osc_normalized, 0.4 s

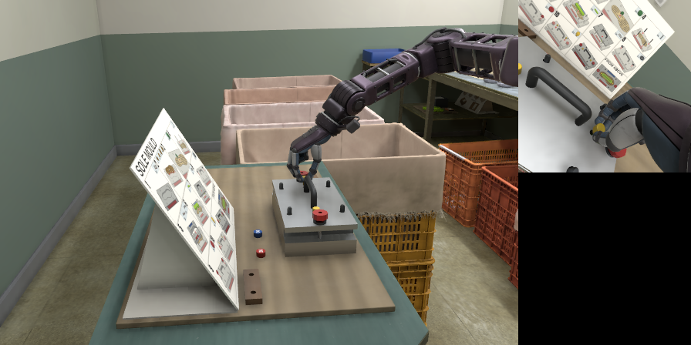R 511 -271 102, 1 2 -100, 95 30 1, 7, tips 12 29 104, 20 49 105, 5 49 105, -8 36 47, -18 35 43. Base. Camera 367 758 483, 22 -91 -34, -97 -23 -2

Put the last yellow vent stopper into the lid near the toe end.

[0.000, 0.004, -0.013, 0.010, 0.018, 0.000, 1.00, 0.000, 0.000, 0.000, 0.000, 0.000, 0.000, 0.000, 0.000, 0.000, 0.000, 0.000, 0.000, 0.000, 0.000, 0.000, 0.000, 0.000, 0.000]
